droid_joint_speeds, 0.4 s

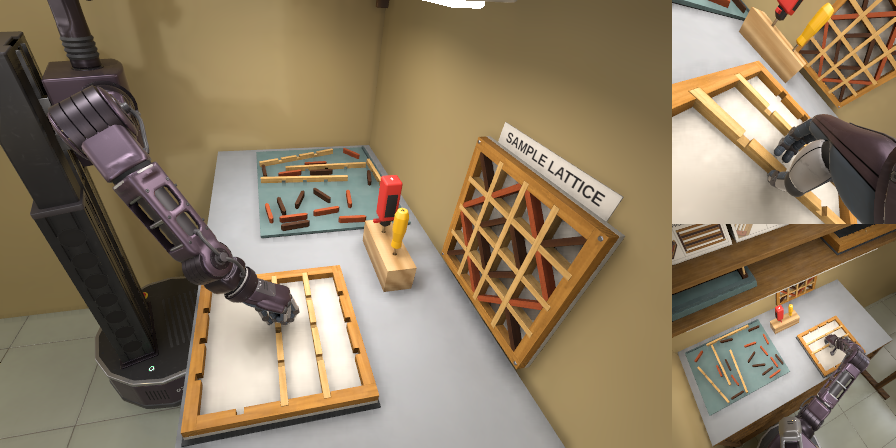R joints 4 113 -71 83 50 18 63, 267 -637 38, 2 -8 -100, 96 -29 4, 18, tips 13 25 104, 20 55 105, 5 55 105, -8 35 53, -18 33 49. Torso joints 635. Base. Camera 141 -1055 614, 41 68 -61, 88 -48 5

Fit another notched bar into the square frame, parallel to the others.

[0.14, -0.02, -0.06, 0.00, -0.20, -0.05, 0.14, 0.77, 0.000, -0.002, 0.000, 0.000, 0.000, 0.000, 0.000, 0.000, 0.003, 0.000, -0.001, 0.003, 0.000, 0.000, 0.000, 0.000, 0.000, 0.000, 0.000]
